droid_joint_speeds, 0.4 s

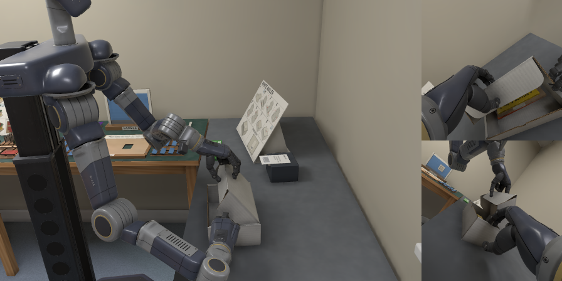R joints 50 29 -18 46 87 -108 -110, 447 -263 66, 21 69 -69, 18 67 72, 47, tips 15 16 124, 24 78 125, 6 78 125, -10 41 66, -21 39 59. L joints -15 38 -52 91 -15 -90 59, 478 -106 173, 23 -1 -97, -97 7 -23, 36, tips 16 -23 124, 24 -73 125, 6 -74 125, -10 -40 63, -21 -40 56. Torso joints 601. Base. Camera 370 -1127 749, 6 91 -40, 100 -9 -5

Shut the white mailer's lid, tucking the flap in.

[0.00, 0.00, 0.00, -0.01, 0.00, 0.00, 0.00, 0.67, 0.000, 0.000, 0.000, 0.000, 0.000, 0.000, 0.000, 0.000, 0.000, 0.000, 0.000, 0.000, 0.000, 0.000, 0.000, 0.20, -0.44, -0.48, 0.07, -0.83, 0.32, 0.42, 0.78, 0.000, 0.000, 0.000, 0.000, 0.000, 0.000, 0.000, 0.000, 0.000, 0.000, 0.000, 0.000, 0.000, 0.000, 0.000, 0.000, 0.000, 0.000, 0.000]
